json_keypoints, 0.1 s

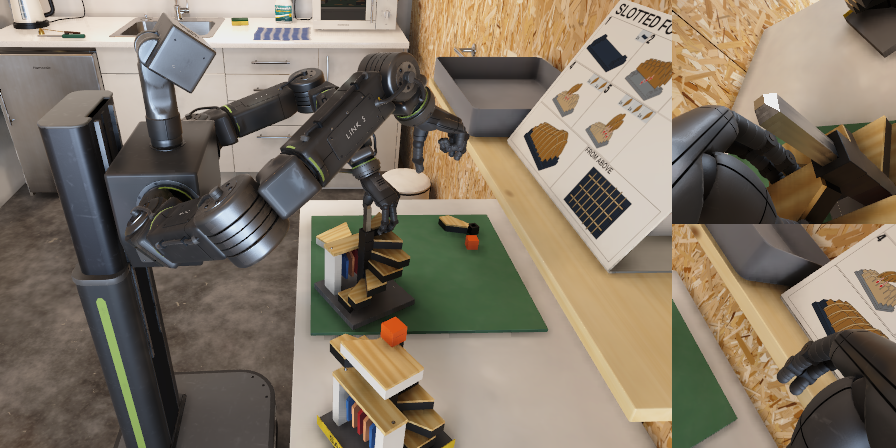R 550 -202 1180, 13 6 -99, 90 42 14, 60, tips 12 3 104, 19 76 105, 5 75 105, -8 33 55, -18 33 50. L 487 -23 936, 0 2 -100, -66 75 1, 29, tips 13 -12 105, 20 -52 106, 5 -56 105, -9 -36 47, -18 -35 43. Base. Camera 318 -1010 1561, 6 85 -53, 100 -7 1
{"right": {"points": [535.1, -208.9, 1298.9, 514.7, -218.4, 1174.4, 586.3, -184.9, 1185.7], "thumb": [12.4, 3.2, 104.5], "index": [19.4, 76.0, 104.9], "middle": [4.7, 75.3, 104.9], "ring": [-8.2, 33.4, 55.1], "little": [-17.5, 32.6, 49.9]}, "left": {"points": [486.4, -24.8, 1056.1, 470.9, -4.2, 936.4, 503.0, -41.1, 935.9], "thumb": [13.0, -12.5, 104.9], "index": [20.2, -52.2, 105.8], "middle": [5.4, -55.7, 105.5], "ring": [-8.7, -36.3, 47.2], "little": [-18.2, -35.5, 42.7]}, "base": [0.0, 0.0, 0.000]}

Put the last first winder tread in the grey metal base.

{"right": {"points": [535.3, -208.7, 1298.8, 514.6, -218.4, 1174.4, 586.7, -184.6, 1185.7], "thumb": [12.5, 2.4, 104.2], "index": [19.4, 76.0, 104.8], "middle": [4.7, 75.4, 104.9], "ring": [-8.2, 33.6, 54.7], "little": [-17.6, 32.6, 49.8]}, "left": {"points": [488.5, -23.5, 1072.1, 471.5, -2.4, 952.4, 505.4, -40.6, 951.8], "thumb": [13.0, -11.1, 104.9], "index": [20.2, -54.1, 105.8], "middle": [5.9, -57.6, 105.5], "ring": [-9.0, -35.7, 47.0], "little": [-17.9, -35.5, 42.6]}}
